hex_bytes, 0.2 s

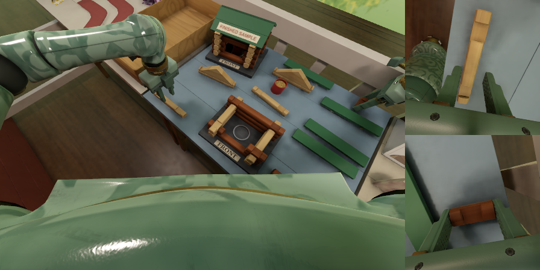R 632 467 333, -14 98 14, 75 1 67, 59. L -130 420 336, 0 100 0, 67 0 74, 33. Base. Camera 1325, 0 92 39, 100 0 0

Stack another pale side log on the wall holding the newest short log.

8C87056EE81E7E07308E5800800800800800800B44800800800
